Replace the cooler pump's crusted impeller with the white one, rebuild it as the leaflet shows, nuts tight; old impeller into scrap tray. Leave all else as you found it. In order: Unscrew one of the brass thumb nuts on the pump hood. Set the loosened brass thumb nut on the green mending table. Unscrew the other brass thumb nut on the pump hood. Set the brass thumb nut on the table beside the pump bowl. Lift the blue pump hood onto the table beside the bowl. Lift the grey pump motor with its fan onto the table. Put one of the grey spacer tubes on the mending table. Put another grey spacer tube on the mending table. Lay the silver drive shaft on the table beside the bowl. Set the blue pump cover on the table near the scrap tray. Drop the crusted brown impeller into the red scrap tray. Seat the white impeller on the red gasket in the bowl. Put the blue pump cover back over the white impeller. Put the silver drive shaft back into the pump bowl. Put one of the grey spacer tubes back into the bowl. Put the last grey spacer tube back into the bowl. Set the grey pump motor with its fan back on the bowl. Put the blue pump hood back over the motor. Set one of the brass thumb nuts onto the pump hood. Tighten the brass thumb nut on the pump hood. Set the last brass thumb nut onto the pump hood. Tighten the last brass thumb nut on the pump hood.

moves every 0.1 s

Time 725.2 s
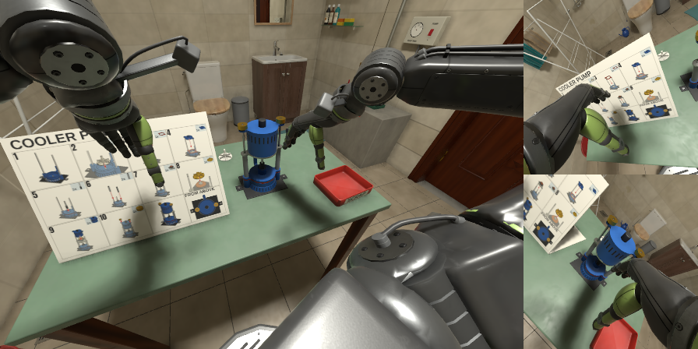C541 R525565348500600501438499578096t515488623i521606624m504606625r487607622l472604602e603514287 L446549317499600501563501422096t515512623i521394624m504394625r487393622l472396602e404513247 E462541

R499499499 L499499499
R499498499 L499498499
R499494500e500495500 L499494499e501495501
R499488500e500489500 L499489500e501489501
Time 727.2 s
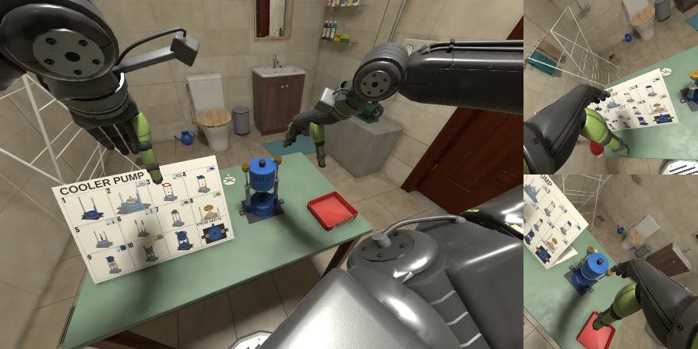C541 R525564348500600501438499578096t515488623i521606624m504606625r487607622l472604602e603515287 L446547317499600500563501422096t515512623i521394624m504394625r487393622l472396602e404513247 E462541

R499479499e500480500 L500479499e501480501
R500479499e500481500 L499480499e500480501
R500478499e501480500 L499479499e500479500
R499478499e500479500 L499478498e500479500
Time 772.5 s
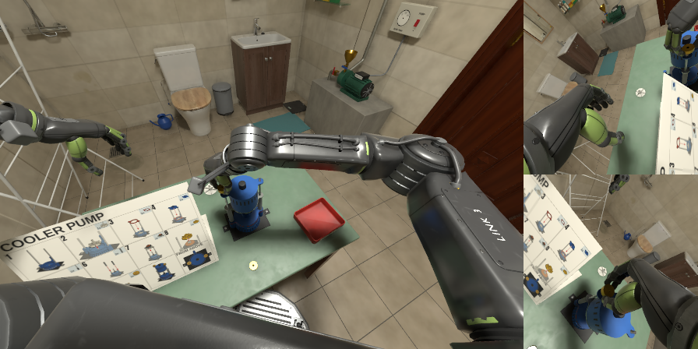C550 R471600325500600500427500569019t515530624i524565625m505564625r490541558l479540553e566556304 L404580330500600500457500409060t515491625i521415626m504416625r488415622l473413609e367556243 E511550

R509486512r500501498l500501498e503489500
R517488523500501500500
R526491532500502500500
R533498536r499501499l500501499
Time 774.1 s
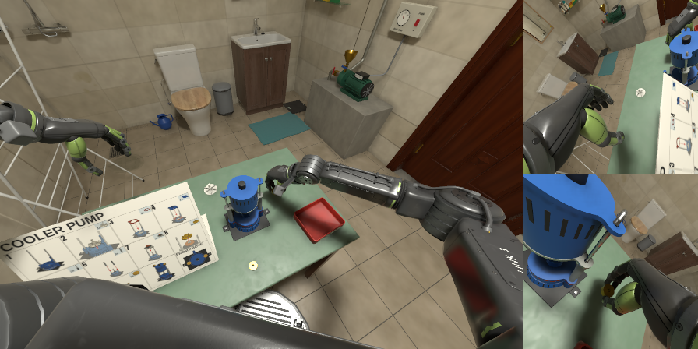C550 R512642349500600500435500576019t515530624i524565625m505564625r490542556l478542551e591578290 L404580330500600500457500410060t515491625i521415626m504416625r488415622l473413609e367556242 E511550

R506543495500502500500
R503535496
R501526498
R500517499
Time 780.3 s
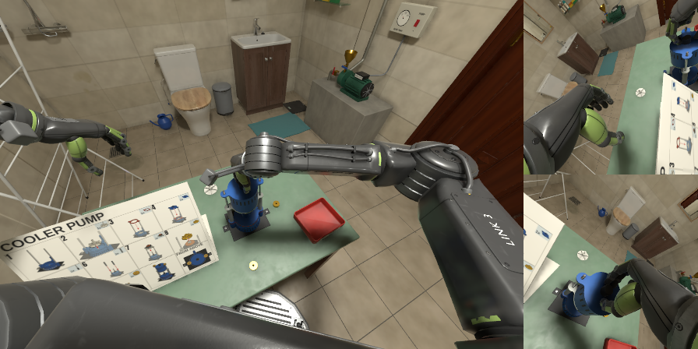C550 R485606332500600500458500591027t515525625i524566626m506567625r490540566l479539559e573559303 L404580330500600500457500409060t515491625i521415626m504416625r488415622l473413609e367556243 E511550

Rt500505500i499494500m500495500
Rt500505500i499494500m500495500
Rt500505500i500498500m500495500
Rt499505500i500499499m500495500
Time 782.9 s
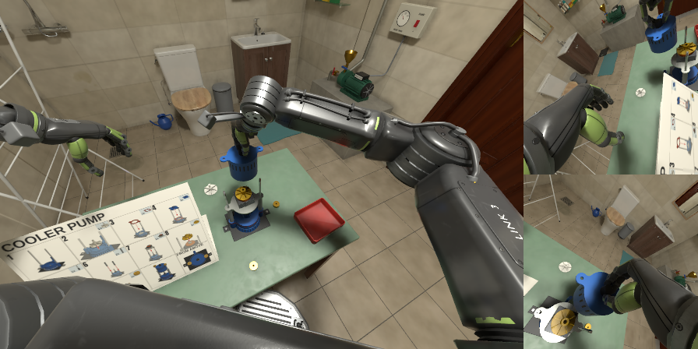C550 R485591353500600499463501593010t514534624i524563626m505556624r490543556l478541551e567552304 L404581330500600500457500409060t515491625i521415626m504416625r488415622l473413609e367556242 E511550

R519539526501507500500
R521541522501506500500
R522542518501506500500
R524545515500507500500
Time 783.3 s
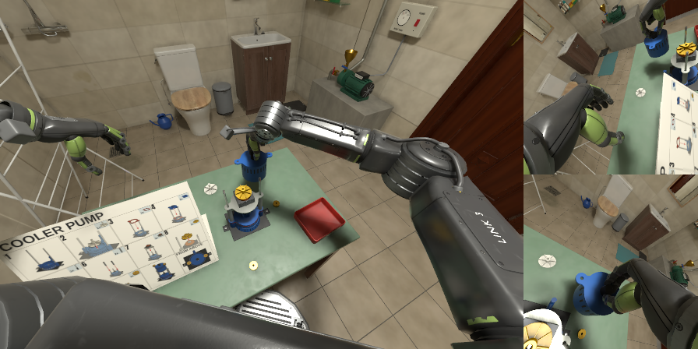C550 R494609364500600500472500596010t514534624i524563625m505556624r490543556l478541551e569560303 L404579330500600500457500409060t515491625i521415626m504416625r488415622l473413609e367556243 E511550

R523544512500507501500
R521544510501506501500e503521495
R519543507501506500500e501519495
R514539504501505500500e498520495
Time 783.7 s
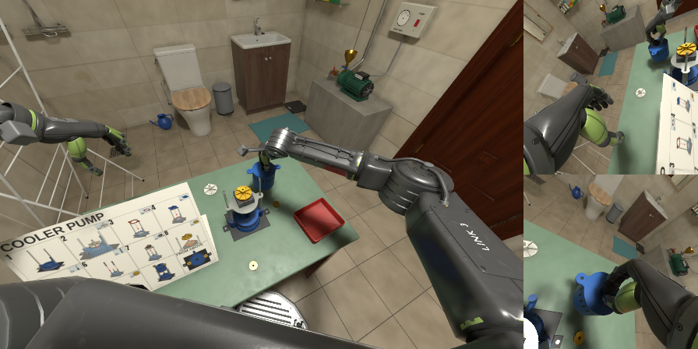C550 R503629369500600500481500598010t514534624i524563625m505556624r490543556l478541551e571570301 L404580330500600500457500410060t515491625i521415626m504416625r488415622l473413609e367556242 E511550

R508532501i497482493m500492496e496518496
R503523500e494512498
R501516499
R500510498
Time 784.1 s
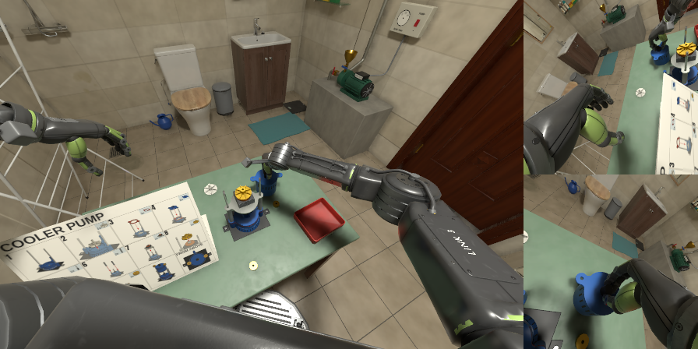C550 R505641370500600500483500599010t514534624i524563625m505556624r490543556l478541551e569576299 L404580330500600500457500410060t515491625i521415626m504416625r488415622l473413609e367556242 E511550

R500504499500501500500
hold
hold
hold
Rt501514495i499491497m500496498
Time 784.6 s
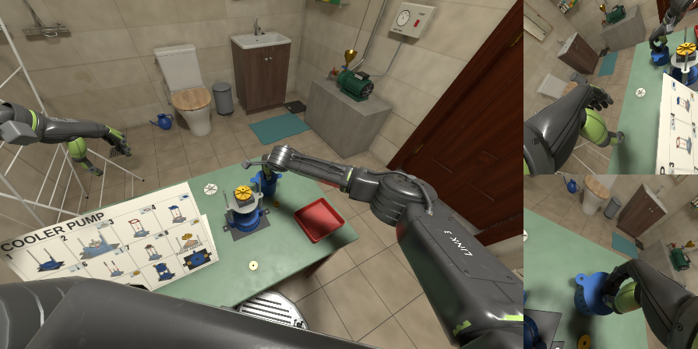C550 R504642370500600500484500599011t514534624i524563625m505556624r490543556l478541551e569577299 L404580330500600500457500409060t515491625i521415626m504416625r488415622l473413609e367556243 E511550

R502499499t500501500i500500501m500500501
Rt500498500i500502500m500502500
R501497499t500496500i499504500m500504500
R501490498t500490500i500510499m500513500r500499502l500499501
R500481498t500478500i499523499m500527500r501497503l501497503
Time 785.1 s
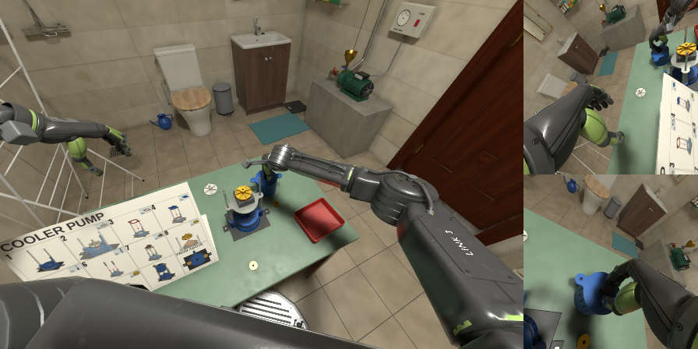C550 R505640369500600500484500599021t514529624i524568626m505561624r490543556l478541551e569576299 L404580330500600500457500410060t515491625i521415626m504416625r488415622l473413609e367556242 E511550

R498476496t501471500i500528500m500532501r500499505l501498505 L501498498
R494473493t501478500i500519500m501523500r500499503
R489464489m501511500r500501505
R486455485r500499505l500501503e499478506
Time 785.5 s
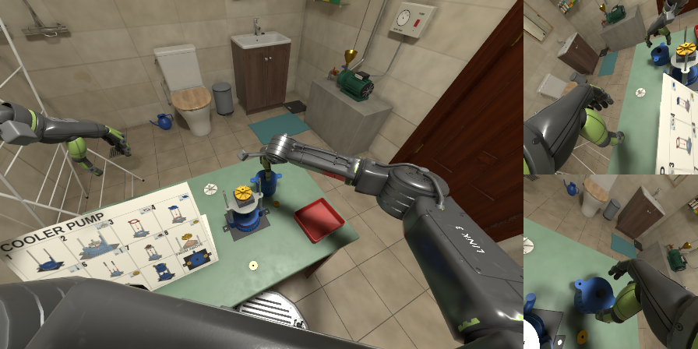C550 R502628367500600500484500599077t515501624i524594626m506592625r490541561l479539556e571571301 L404580330500600500457500410060t515491625i521415626m504416625r488415622l473413609e367556242 E511550

R485450482l500500504e499474506
R486449481r500500502l500500502e497472506
R487452478r500500501l500500501
R487457473500498499500l501500501
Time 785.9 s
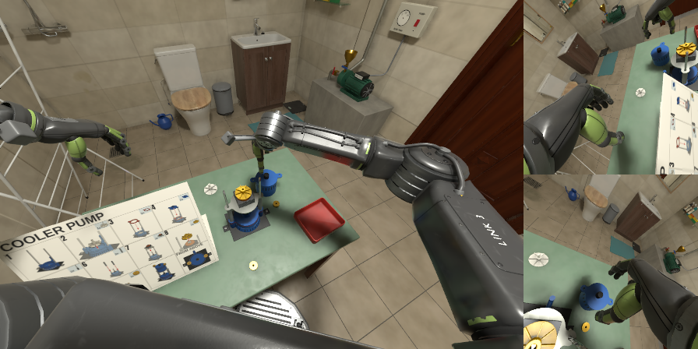C550 R496607359500600500484500599078t515500624i524594626m506593625r490541565l478539559e571560303 L404580330500600500457500409060t515491625i521415626m504416625r488415622l473413609e367556242 E511550

R486470467500495497500
R485483461501491495500
R484500456502488494500
R485512455502486493500e491499502
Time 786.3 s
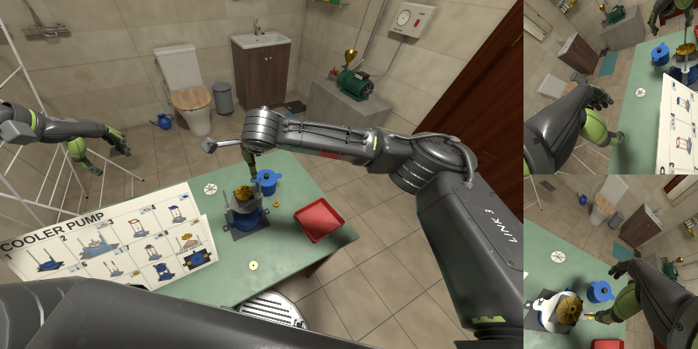C550 R489600344506600503473499596078t515500624i524594626m506593625r490540566l479539560e569556304 L404580330500600500457500409060t515491625i521415626m504416625r488415622l473413609e367556243 E511550

R487517461501488494500 Le500501500
R490517472501491495500
R495515485501494497500
R499516494
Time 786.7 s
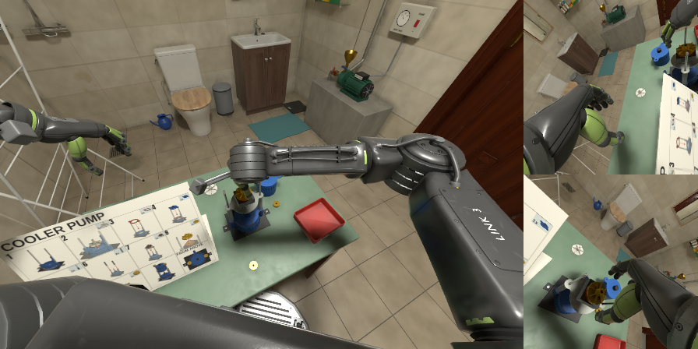C550 R485608332513599506459500591078t515500624i524594626m506593625r490540566l479539560e566557304 L404580330500600500457500410060t515491625i521415626m504416625r488415622l473413609e367557243 E511550

R501508499
R501502499
hold
hold
hold
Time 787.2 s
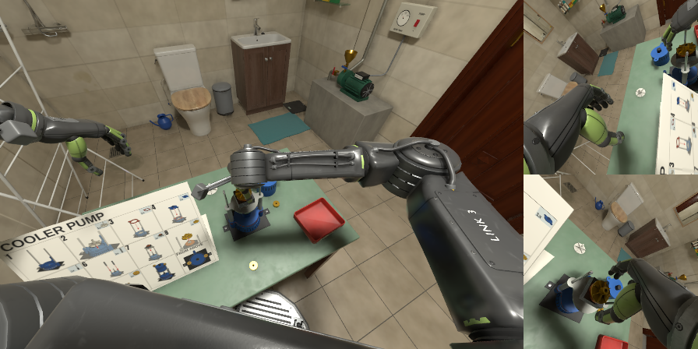C550 R485610331513599506459500591078t515500624i524594626m506593625r490540566l479539560e566558304 L404580330500600500457500410060t515491625i521415626m504416625r488415622l473413609e367557243 E511550

R500504499t500505500i500496500m500495500
R500511498499499501500
R500517498t500505500i500496500m500495500
R501519499500500500500t500505500i500496500m500495500
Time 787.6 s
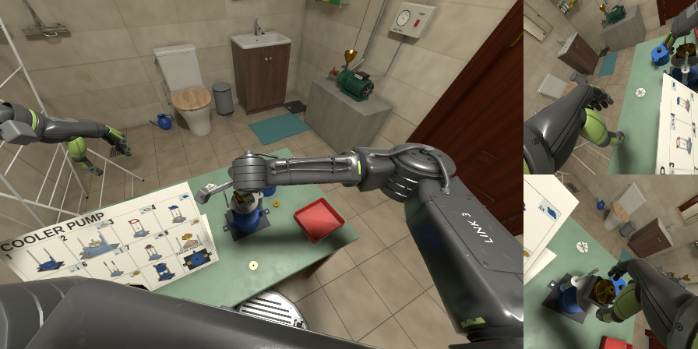C550 R484616331512599505458501591068t515505624i524590626m506588625r490540566l479539560e566561304 L404580330500600500457500409060t515491625i521415626m504416625r488415622l473413609e367557243 E511550

R501518499t500505500i500496500m500495500
R500513499t500505500i500496500m500495500
R500507499t500504500i500495500m500495500
R501502499t500504500m500495500
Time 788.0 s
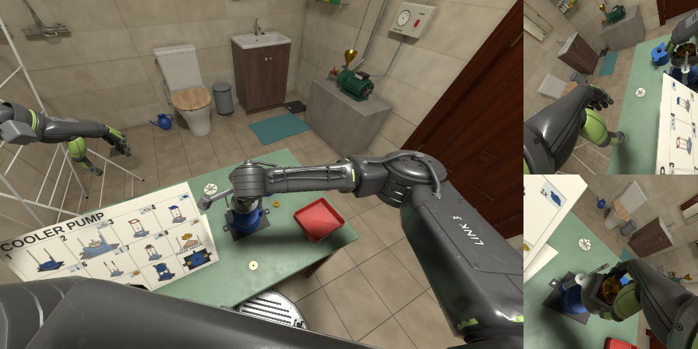C550 R484621331513599505458501591057t515511624i524584626m506582625r490540566l479539560e566565303 L404580330500600500457500410060t515491625i521415626m504416625r488415622l473413609e367557243 E511550

Rt500504500i500495500m500495500
Rt500504500i500495500m500501500
Rt500504500i500495500m500501500
Rt500499500i499500500m500499500
Rt500515498i499493499m500491498r500500499l500500499
Rt502531493i499484497m500484496r500500497l500500497
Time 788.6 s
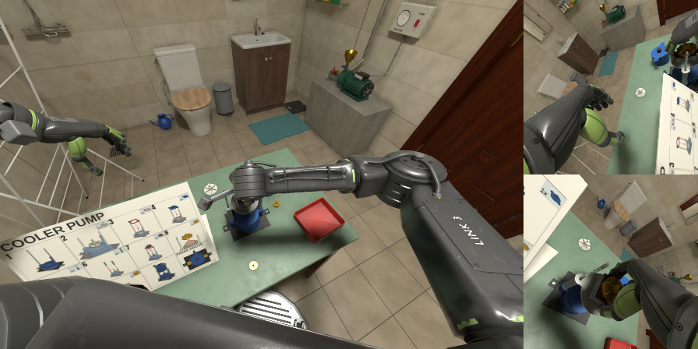C550 R484621331513599505458501591051t515514624i523580626m506580625r490540566l479539560e566565303 L404580330500600500457500410060t515491625i521415626m504416625r488415622l473413609e367557243 E511550

Rt503542487i498478496m499479494
Rr500500497l501500497
Rt504542486i498477495m499478493r500500497l501501498
Rl501501498
